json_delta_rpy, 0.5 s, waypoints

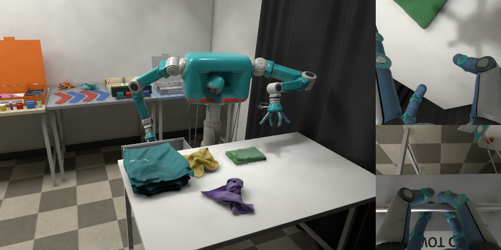R -1 -425 678, 63 15 -77, 38 80 46, 19, tips 0 -18 123, 8 0 124, 0 15 124, -15 0 124. L 353 291 998, 34 1 -94, -93 -12 -34, 60, tips 0 37 123, 95 0 110, 0 -37 123, -95 0 110. Base. Camera 1773 -473 1615, -91 15 -39, 15 99 3

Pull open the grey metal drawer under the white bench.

{"right": {"position": {"x": -30.3, "y": -7.0, "z": 0.3}, "rotation": {"roll": 0.0, "pitch": 0.2, "yaw": 0.0}, "grip": 0.00, "thumb": {"thumb_x": 0.0, "thumb_y": 22.9, "thumb_z": -14.3}, "index": {"index_x": -31.9, "index_y": 0.0, "index_z": -27.4}, "middle": {"middle_x": 0.0, "middle_y": -35.6, "middle_z": -27.7}, "ring": {"ring_x": 35.7, "ring_y": 0.0, "ring_z": -27.7}}, "left": {"position": {"x": -0.4, "y": 0.0, "z": 0.4}, "thumb": {"thumb_x": 0.0, "thumb_y": 0.1, "thumb_z": 0.0}, "index": {"index_x": 1.6, "index_y": 0.0, "index_z": -1.5}, "middle": {"middle_x": 0.0, "middle_y": -0.1, "middle_z": -0.1}, "ring": {"ring_x": -1.7, "ring_y": 0.0, "ring_z": -1.0}}, "base": {"forward": -0.1, "left": 0.0, "turn_left": 0.0}}
